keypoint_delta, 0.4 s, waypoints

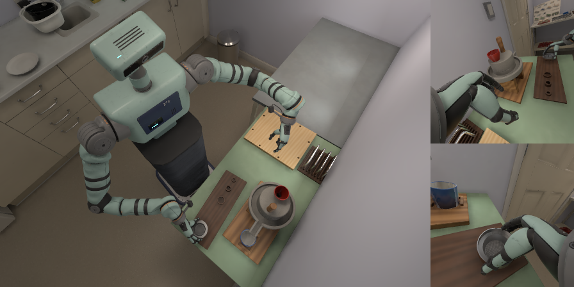R -115 1058 69, 53 84 7, 13 0 -99, 78, tips 13 -7 104, 18 82 105, 3 84 105. L 229 855 409, -40 91 -8, -20 0 98, 34, tips 13 -7 104, 13 -71 105, 6 -36 62. Base. Camera 1876, -3 90 44, 100 4 0

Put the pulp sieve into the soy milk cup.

R500500500502500483498500518t500510502i499493501m500495500 L500500500499500504501500495t500500500i500500500m500500500 B500500500
